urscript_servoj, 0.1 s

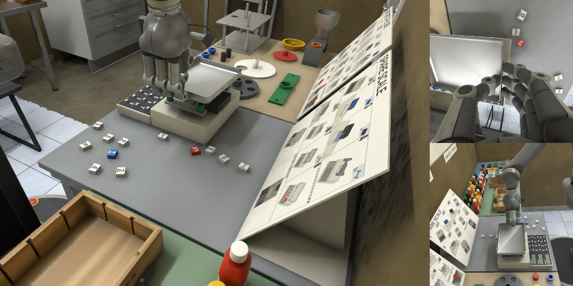R joints -46 24 -18 110 10 52 86, 488 310 145, -1 19 -98, 7 -98 -19, 0, tips 0 -12 175, 30 10 177, 0 9 178, -30 9 177. Torso joints 768. Camera 847 -177 470, -35 69 -63, 86 50 7
servoj([-0.7993, 0.4136, -0.3086, 1.9198, 0.1774, 0.9085, 1.4924])
rq_move(255)
set_thumb([0.000, -0.012, 0.175])
set_index([0.030, 0.010, 0.177])
set_middle([0.000, 0.009, 0.178])
set_ring([-0.030, 0.009, 0.177])
set_torso([0.768])

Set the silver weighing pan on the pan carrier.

servoj([-0.7988, 0.4051, -0.3044, 1.9348, 0.1857, 0.9028, 1.4895])
set_thumb([0.000, 0.019, 0.157])
set_index([0.030, -0.005, 0.171])
set_middle([0.000, -0.007, 0.170])
set_ring([-0.030, -0.006, 0.170])
